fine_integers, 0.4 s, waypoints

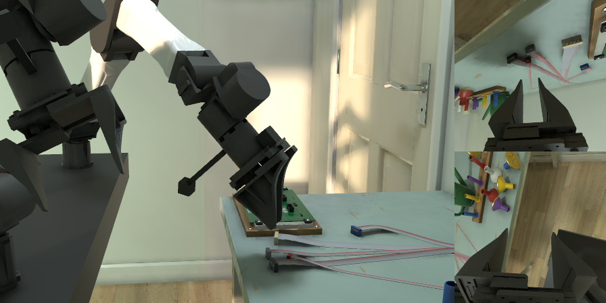R 194 -420 214, 42 -36 -83, -90 -13 -41, 75. L 430 -132 69, 62 -27 -74, 44 90 4, 27. Camera 286 -923 348, 9 97 -21, 100 -9 0
19408,-42031,21384,-21571,20494,-9025,7500,42988,-13156,6893,5669,23402,-1664,2695

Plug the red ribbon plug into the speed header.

19419,-42026,21388,-21572,20491,-9027,7500,45498,-14491,2186,6428,23434,-2449,2695
